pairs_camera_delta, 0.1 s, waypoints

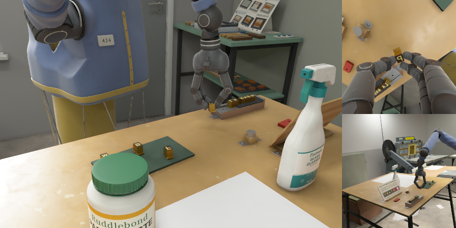R 134 -40 989, 8 91 41, -95 -6 31, 11, tips 0 -18 176, 15 18 178, -15 13 177. Base. Camera 456, 2 -91 -41

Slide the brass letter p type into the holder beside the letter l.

position x=+14 y=-10 z=+33 rotation rx=+1.2 ry=-10.3 rz=-0.5 grip=-11 thumb thumb_x=+0 thumb_y=+3 thumb_z=-1 index index_x=+0 index_y=-5 index_z=-1 middle middle_x=+0 middle_y=-2 middle_z=+0 | base forward=+0 left=+0 turn_left=+0.0
